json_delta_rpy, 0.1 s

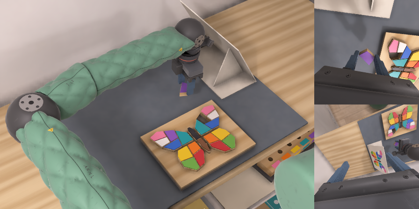R 666 -392 430, 0 0 -100, 0 100 0, 110. L 751 -138 84, 1 0 -100, -100 2 -1, 45. Camera -70 392 1092, 59 -31 -75, -46 -89 0

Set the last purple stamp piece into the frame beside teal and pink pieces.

{"right": {"position": {"x": 0.0, "y": -0.1, "z": 0.0}}, "left": {"position": {"x": -9.4, "y": 0.8, "z": 0.1}, "rotation": {"roll": 0.0, "pitch": 0.1, "yaw": -10.6}, "grip": 0.38}}
